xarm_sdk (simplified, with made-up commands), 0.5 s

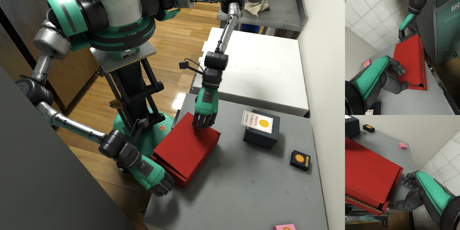R 619 -188 50, 0 22 -98, 95 31 7, 56, tips 15 11 125, 21 83 125, 4 82 125, -12 83 122, -28 84 109. L 531 28 116, -10 -5 -99, -72 69 4, 26, tips 15 -27 124, 21 -67 126, 4 -67 125, -12 -68 122, -28 -70 109. Base. Camera 846 -299 720, -50 35 -79, 57 82 0
right.set_servo_cartesian([619.4, -187.7, 49.7, 175.7, -11.9, 109.2])
right.set_gripper_position(493)
right.move_thumb(15.0, 11.5, 124.6)
right.move_index(21.5, 82.5, 125.1)
right.move_middle(3.7, 81.9, 125.1)
right.move_ring(-12.5, 82.9, 121.7)
right.move_little(-27.7, 84.4, 109.1)
left.set_servo_cartesian([530.7, 28.3, 116.5, 177.7, -6.2, -133.8])
left.set_gripper_position(229)
left.move_thumb(14.9, -26.5, 124.4)
left.move_index(20.7, -67.2, 125.6)
left.move_middle(4.0, -67.5, 125.1)
left.move_ring(-12.5, -67.9, 121.6)
left.move_little(-27.8, -70.1, 109.5)
base.move(0.0, 0.0, 0.0)

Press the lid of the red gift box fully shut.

right.set_servo_cartesian([611.9, -151.7, 49.7, 175.7, -11.9, 109.1])
right.move_thumb(15.1, 10.8, 124.6)
right.move_index(21.7, 82.0, 125.1)
right.move_middle(3.9, 81.4, 125.6)
right.move_ring(-12.4, 83.2, 121.7)
right.move_little(-27.8, 84.6, 109.1)
left.set_servo_cartesian([526.2, 57.1, 116.8, 177.7, -6.2, -133.8])
left.move_thumb(14.7, -26.5, 124.4)
left.move_index(21.5, -66.8, 124.9)
left.move_middle(4.1, -66.9, 125.2)
left.move_little(-27.8, -69.9, 109.5)
